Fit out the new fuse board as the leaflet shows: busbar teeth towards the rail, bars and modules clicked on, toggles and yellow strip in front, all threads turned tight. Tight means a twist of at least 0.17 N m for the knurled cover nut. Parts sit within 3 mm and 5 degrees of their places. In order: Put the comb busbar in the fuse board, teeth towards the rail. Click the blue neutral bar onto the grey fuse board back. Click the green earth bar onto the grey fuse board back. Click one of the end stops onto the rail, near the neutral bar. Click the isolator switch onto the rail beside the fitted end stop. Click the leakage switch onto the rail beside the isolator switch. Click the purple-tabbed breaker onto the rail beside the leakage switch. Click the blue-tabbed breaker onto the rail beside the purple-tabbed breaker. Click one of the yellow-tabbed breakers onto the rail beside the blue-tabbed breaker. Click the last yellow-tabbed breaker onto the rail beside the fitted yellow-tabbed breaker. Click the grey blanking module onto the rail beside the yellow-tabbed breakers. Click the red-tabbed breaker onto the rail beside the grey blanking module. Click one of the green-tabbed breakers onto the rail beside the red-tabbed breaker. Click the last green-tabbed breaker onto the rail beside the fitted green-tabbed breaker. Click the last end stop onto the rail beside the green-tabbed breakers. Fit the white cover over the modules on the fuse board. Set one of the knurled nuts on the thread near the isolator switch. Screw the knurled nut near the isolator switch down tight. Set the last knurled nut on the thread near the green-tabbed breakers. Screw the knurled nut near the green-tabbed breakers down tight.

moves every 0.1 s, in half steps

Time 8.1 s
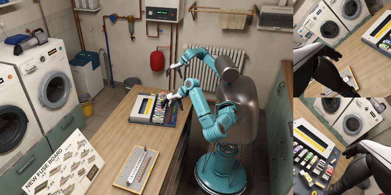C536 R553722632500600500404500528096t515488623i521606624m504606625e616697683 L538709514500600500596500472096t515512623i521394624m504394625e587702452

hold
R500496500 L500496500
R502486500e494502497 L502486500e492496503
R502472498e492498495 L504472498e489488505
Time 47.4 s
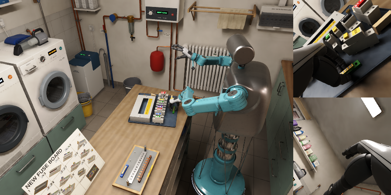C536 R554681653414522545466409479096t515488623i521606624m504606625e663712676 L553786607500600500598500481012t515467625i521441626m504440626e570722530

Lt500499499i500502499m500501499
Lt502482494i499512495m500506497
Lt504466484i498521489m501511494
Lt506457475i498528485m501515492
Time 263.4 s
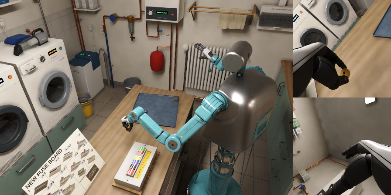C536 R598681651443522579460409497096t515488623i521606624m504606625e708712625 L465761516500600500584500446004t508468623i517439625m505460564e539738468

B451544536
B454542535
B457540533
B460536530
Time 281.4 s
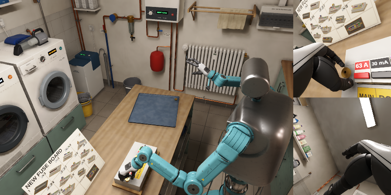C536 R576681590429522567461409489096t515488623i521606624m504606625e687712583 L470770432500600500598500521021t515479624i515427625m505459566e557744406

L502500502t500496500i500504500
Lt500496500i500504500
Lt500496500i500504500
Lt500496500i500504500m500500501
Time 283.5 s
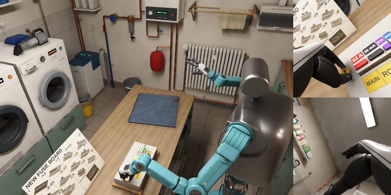C536 R576681590429522567461409489096t515488623i521606624m504606625e687712583 L470770431500600499596500472006t518468624i515437625m506456565e557741395

hold
Lt498473488m500499499
hold
L500500502500502498500
L500500502500512498500
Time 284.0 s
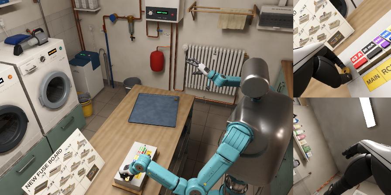C536 R576681590429522567461409489096t515488623i521606624m504606625e687712583 L470770431500600499595500469007t518468624i515437625m506455563e556740394

L500500500502522500500
L500500500502528500500
L500500502500528500500t497473489
L500498502500518500500
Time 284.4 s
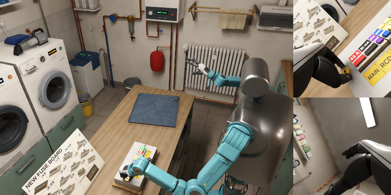C536 R576681590429522567461409489096t515488623i521606624m504606625e687712583 L470770431500600500588500453007t519468624i515437625m506455563e555738392

hold
hold
L500500500500512500500t496472488i506530487
L500500500500524500500
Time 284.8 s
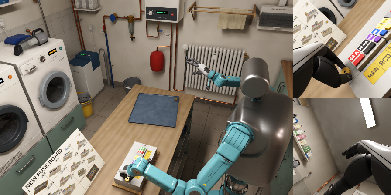C536 R576681590429522567461409489096t515488623i521606624m504606625e687712583 L470770431500600500585500448007t518468624i515437625m506455563e554738391

L500500502500528500500
L500500502500528500500
L500500502500518500500
Lt495472488
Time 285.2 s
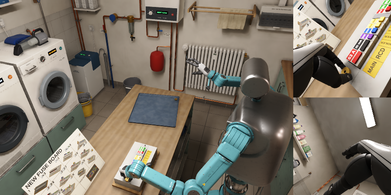C536 R576681590429522567461409489096t515488623i521606624m504606625e687712583 L470770431500600500575500434007t519468624i515437625m506455563e553735390

hold
hold
L500500500500514498500
L500500500500526498500
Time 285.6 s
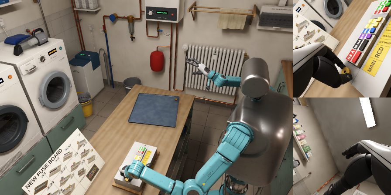C536 R576681590429522567461409489096t515488623i521606624m504606625e687712583 L470770431500600500571500429007t519468624i515437625m506455563e552735390

L500500500500530500500t494472488i506530486
L500500502500526500500
L500500502500518500500
hold
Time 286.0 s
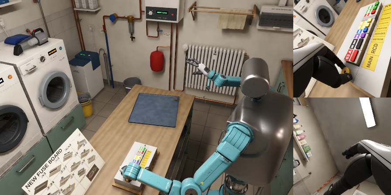C536 R576681590429522567461409489096t515488623i521606624m504606625e687712583 L470770432500600500559500420007t519468624i515437625m506455563e549732390

Lt493472488
hold
Lt496479493i505524491
Lt497493498i501508498
Lt500501500i499500500
L496500496i495496500
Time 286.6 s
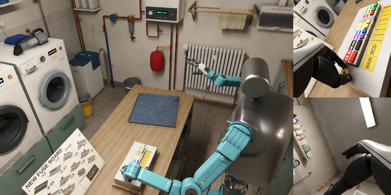C536 R576681591429522567461409489096t515488623i521606624m504606625e687712583 L471770432500600500559500419008t517470624i517438625m506455563e549732390

Lt501501500i498496500
Lt500501500i499497500
Lt499506500i500494500m500500502
Lt497509500i500492500m500502504
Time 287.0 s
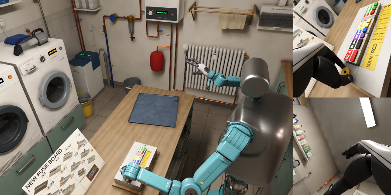C536 R576681590429522567461409489096t515488623i521606624m504606625e687712583 L470770432500600500559500419013t519472624i515432625m506455563e549732390

Lt497507500i500495500m500502507
Lm500501507
L500496500m500500506
L500472500t499500500m500499504
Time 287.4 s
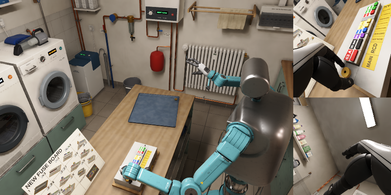C536 R576681590429522567461409489096t515488623i521606624m504606625e687712583 L470770432500600500559500419022t516479624i515427625m506457571e549732390

L502446504m500499503
L510438523
L517444548500498500500e490500515
L528464575
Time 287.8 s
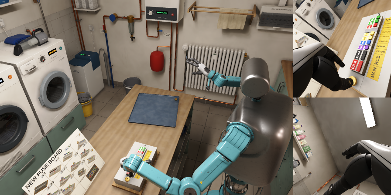C536 R576681590429522567461409489096t515488623i521606624m504606625e687712583 L472758437500600500559500419022t515479624i515427625m507456574e547730390

L536482596500498500500
L539496605
L539500605500498500500
L539506605
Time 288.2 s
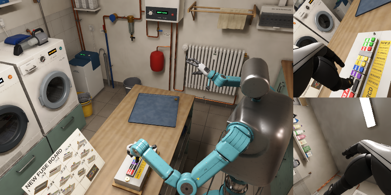C536 R576681590429522567461409489096t515488623i521606624m504606625e687712583 L480756458500600499560500420022t515479624i515427625m507456574e547734399

L539508605500498500500
L541510605500496498500
L539512603
L536514596502498500500
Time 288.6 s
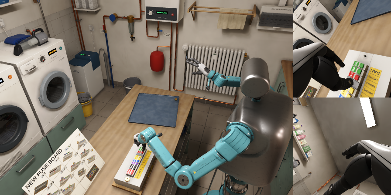C536 R576681590429522567461409489096t515488623i521606624m504606625e687712583 L489758480501600499562499422022t515479624i515427625m507456574e547738413

L533514588
L527514569
L521510551
L511506527
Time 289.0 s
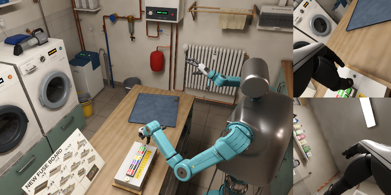C536 R576681591429522567461409489096t515488623i521606624m504606625e687712583 L495761496501600499563499422022t515479624i515427625m507456574e548739423

hold
hold
hold
hold
hold
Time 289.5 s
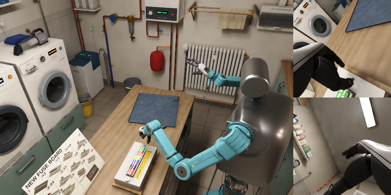C536 R576681590429522567461409489096t515488623i521606624m504606625e687712583 L495761497500600500562500422022t515479624i515427625m507456574e549739424

B503495495
L500500500 B508486487
B513477477
B518468468
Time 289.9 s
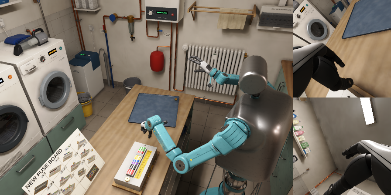C536 R584681602433522571460409491096t515488623i521606624m504606625e692712587 L498761513501600500558500419022t515479624i515427625m507456574e548739433

B522459461
B526453455
B528448450
B529445447
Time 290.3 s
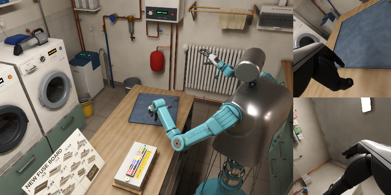C536 R609681633444522579460409497096t515488623i521606624m504606625e713712602 L512761557501600500546499411022t515479624i515427625m507456574e549739470

B530443445
B530442444
B529444446
B528447449
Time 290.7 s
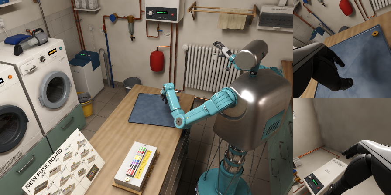C536 R644681665458522588460409504096t515488623i521606624m504606625e742712617 L536761607500600499530499405022t515479624i515427625m507456574e558739514

B526452454
B522459460
B518467467
B514475475
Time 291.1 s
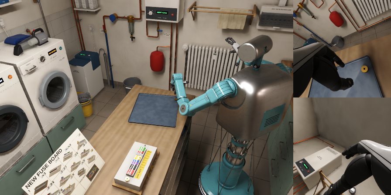C536 R672681683468522592461409508096t515488623i521606624m504606625e764712624 L557761638500600499519499402022t515479624i515427625m507456574e569739545

B509484484
B504493493
hold
hold
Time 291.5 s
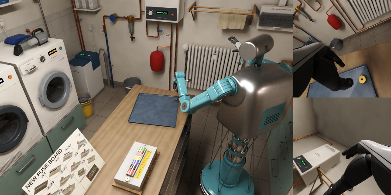C536 R676681685470522593461409509096t515488623i521606624m504606625e770712625 L560761642500600500517500401022t515479624i515427625m507456574e572739552

hold
hold
hold
hold
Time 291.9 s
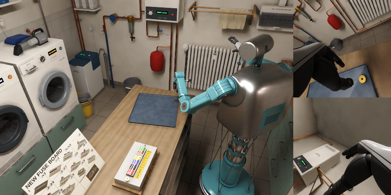C536 R676681685470522593461409509096t515488623i521606624m504606625e770712625 L560761642500600500517500401022t515479624i515427625m507456574e572739552

hold
hold
L502532504t500501500
L503568506
L504594504
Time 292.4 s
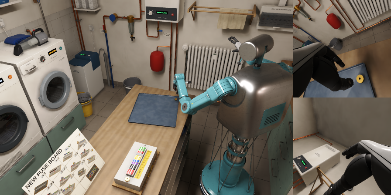C536 R676681685470522593461409509096t515488623i521606624m504606625e770712625 L561768643500600499517499401022t515479624i515427625m507456574e573741551

L502602500
L500584500
L500556500
L500528500
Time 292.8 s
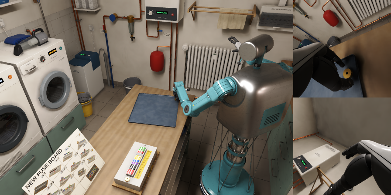C536 R676681685470522593461409509096t515488623i521606624m504606625e770712625 L561786643500600499517499401023t515480624i515427625m507456574e577744549

hold
hold
hold
L500498498502500500500t500495500i500505500
hold
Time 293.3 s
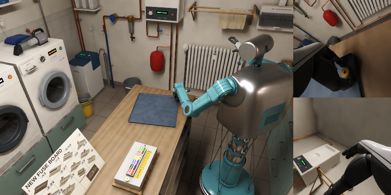C536 R676681685470522593461409509096t515488623i521606624m504606625e770712625 L561787643500600500517500401022t515479624i515428625m507456574e577744549

Lt500495500i500505500
Lt500496500i500505500
Lt500496500i500505500
Li500505500
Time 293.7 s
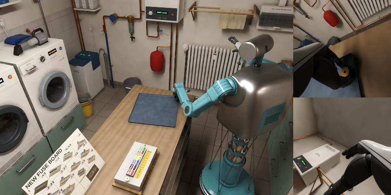C536 R676681685470522593461409509096t515488623i521606624m504606625e770712625 L561787643500600500517500401013t516473624i515434626m507456574e577745548

Lt499496500i500506500
Lt499499500i500501500
Lt501484495i503516494m500500499
Lt504468487i506531485m500500497
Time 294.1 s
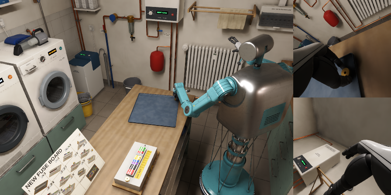C536 R676681685470522593461409509096t515488623i521606624m504606625e770712625 L561786643500600500517500401010t515471624i515437626m507456574e577745548

Lt506457478i509541476
Lm500500497
Li508540476m499504493
Lm499504493
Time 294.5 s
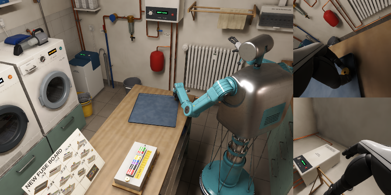C536 R676681685470522593461409509096t515488623i521606624m504606625e770712625 L561787643500600500517500401007t516469624i515438625m507457570e577745548

Lm499503494
hold
hold
hold
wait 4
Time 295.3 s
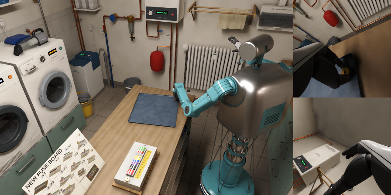C536 R676681685470522593461409509096t515488623i521606624m504606625e770712625 L561787643500600500517500401005t515469624i516438625m506460564e577745548

L500470500
L500438500
L498412500
L498402498
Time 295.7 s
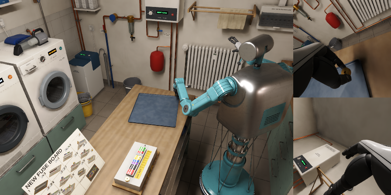C536 R676681685470522593461409509096t515488623i521606624m504606625e770712625 L561772643500600501517501401005t515469624i516438625m506460564e575743549

L490404483500494500500
L476414461498488500500
L463428436498486500500
L451438414500484500500
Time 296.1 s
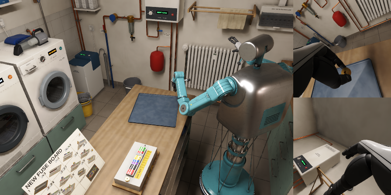C536 R676681685470522593461409509096t515488623i521606624m504606625e770712625 L555755633500600501525501403005t516469624i516438625m506460564e569740547

L444446403500482500500
L443452399498480500500
L445460395498478498500
L445464393498478498500
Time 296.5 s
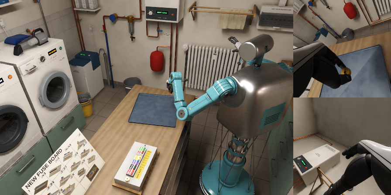C536 R676681685470522593461409509096t515488623i521606624m504606625e770712625 L543745611500600501540501408005t516469624i516438625m506460564e563738532

L443468391498478500500e489494430
L443474391498478500500
L446480389498478500500
L446484387498476500500
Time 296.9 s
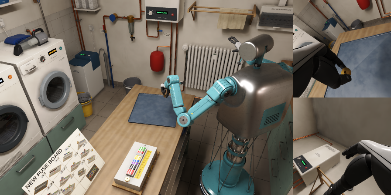C536 R676681685470522593461409509096t515488623i521606624m504606625e770712625 L531739588500600501554501416005t516469624i516438625m506460564e561737517

L448490386498476500500
L448494386498476500500
L448502386498476500500
L450508386498478500500
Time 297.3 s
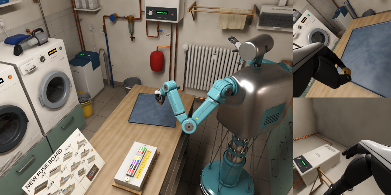C536 R676681685470522593461409509096t515488623i521606624m504606625e770712625 L520738564500600501568501427005t516469624i516438625m506460564e566738503

L450514384498478500500
L450518382498476500500e534512465
L454524382498476500500
L456530385498476500500
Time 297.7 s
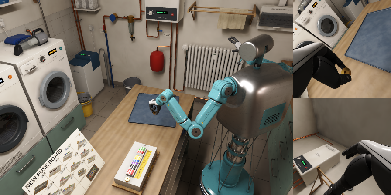C536 R676681685470522593461409509096t515488623i521606624m504606625e770712625 L510742539500600501579500439005t516469624i516438625m506460564e573740495

L456534385498478502500
L458538385498478502500
L460542387498478500500
L462548389498478500500
